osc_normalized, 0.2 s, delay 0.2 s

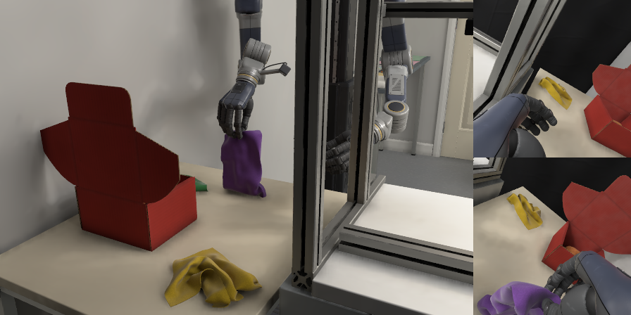R 389 -69 171, 7 0 -100, 100 0 7, 3, tips 15 40 122, 21 58 124, 4 59 124, -13 55 122, -28 57 110. L 374 159 145, 40 -84 -38, -90 -43 0, 50, tips 15 -14 124, 21 -79 125, 4 -79 125, -13 -80 122, -28 -81 110. Base. Camera 1452 559 549, -81 -49 -34, -51 86 -3

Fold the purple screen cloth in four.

[0.071, 0.003, -0.063, 0.000, 0.000, 0.000, 0.98, 0.000, 0.000, 0.000, 0.000, 0.000, 0.000, 0.000, 0.000, 0.000, 0.000, 0.000, 0.000, 0.000, 0.000, 0.000, 0.000, 0.000, 0.000, 0.000, 0.000, 0.000, -0.04, 0.000, 0.000, 0.000, 0.000, 0.000, 0.000, 0.000, 0.000, 0.000, 0.000, 0.000, 0.000, 0.000, 0.000, 0.000, 0.000, 0.000, 0.000]
